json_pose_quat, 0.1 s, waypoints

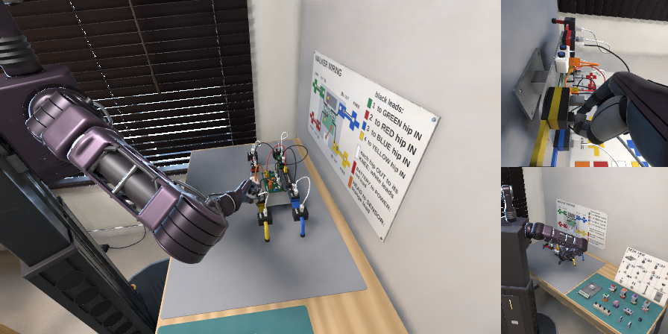R 436 -275 110, 74 -40 -54, 62 70 34, 2, tips 9 28 103, 13 48 105, 6 38 52, -9 36 47, -19 35 43. Base. Camera 69 -692 646, 50 63 -60, 74 -67 -8
{"arm": {"position": [0.436, -0.275, 0.110], "rotation": [0.477, 0.385, 0.790, -0.018], "gripper": 0.002, "thumb": [0.009, 0.028, 0.103], "index": [0.013, 0.048, 0.105], "middle": [0.006, 0.038, 0.052], "ring": [-0.009, 0.036, 0.047], "little": [-0.019, 0.035, 0.043]}, "base": [0.000, 0.000, 0.000]}

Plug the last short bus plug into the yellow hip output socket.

{"arm": {"position": [0.436, -0.275, 0.103], "rotation": [0.480, 0.407, 0.777, 0.007], "gripper": 0.000, "thumb": [0.021, 0.048, 0.097], "index": [0.017, 0.029, 0.096], "middle": [0.006, 0.038, 0.053], "little": [-0.018, 0.035, 0.043]}}
